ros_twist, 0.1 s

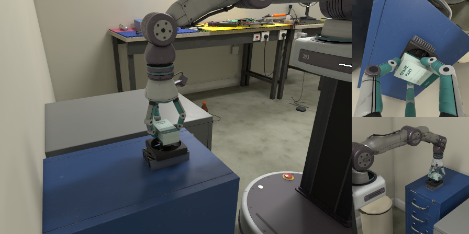R 569 -45 700, 0 0 -100, 0 100 0, 43, tips 0 -27 123, 25 14 123, -25 14 123. Camera 772 485 983, -37 -83 -41, -91 42 -2

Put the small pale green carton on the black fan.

twist: {linear: {x: 0.007, y: -0.003, z: -0.040}, angular: {x: 0.00, y: 0.00, z: 0.00}}
gripper: {position: 0.028}
thumb: {thumb_x: 0.000, thumb_y: 0.000, thumb_z: 0.000}
index: {index_x: 0.000, index_y: 0.000, index_z: 0.000}
middle: {middle_x: 0.000, middle_y: 0.000, middle_z: 0.000}
